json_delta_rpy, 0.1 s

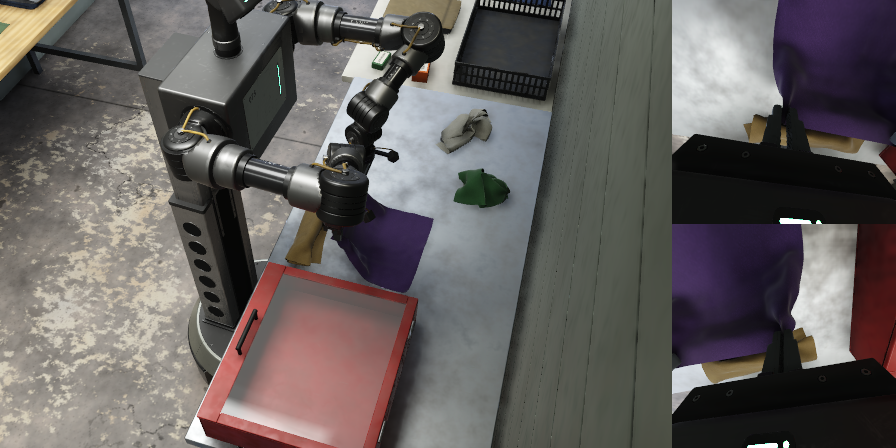R 353 -100 107, -5 0 -100, 4 -100 0, 3. L 346 81 106, -5 0 -100, 3 -100 0, 9. Base. Camera 798 -1168 1545, -25 59 -77, 93 36 -3

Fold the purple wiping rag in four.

{"right": {"grip": 0.01}, "left": {"grip": 0.07}}
